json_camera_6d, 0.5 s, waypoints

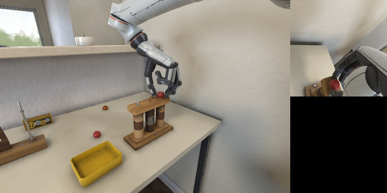R 63 -21 553, 0 93 37, 99 5 -11, 33, tips 21 39 176, 34 94 178, 9 94 178, -14 57 94, -30 55 84. Base. Camera 360, -1 -93 -36
{"arm": {"position": [0.063, -0.021, 0.553], "rotation": [0.123, -0.366, 0.922, 0.992, 0.045, -0.114], "gripper": 0.033, "thumb": [0.021, 0.039, 0.176], "index": [0.034, 0.094, 0.178], "middle": [0.009, 0.094, 0.178], "ring": [-0.014, 0.057, 0.094], "little": [-0.030, 0.055, 0.084]}, "base": [0.000, 0.000, 0.000]}

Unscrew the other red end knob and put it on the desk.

{"arm": {"position": [0.062, -0.018, 0.553], "rotation": [0.384, -0.331, 0.862, 0.923, 0.137, -0.359], "gripper": 0.033, "thumb": [0.021, 0.040, 0.176], "index": [0.034, 0.093, 0.178], "middle": [0.009, 0.093, 0.178], "ring": [-0.014, 0.057, 0.094], "little": [-0.030, 0.055, 0.084]}, "base": [0.000, 0.000, 0.000]}
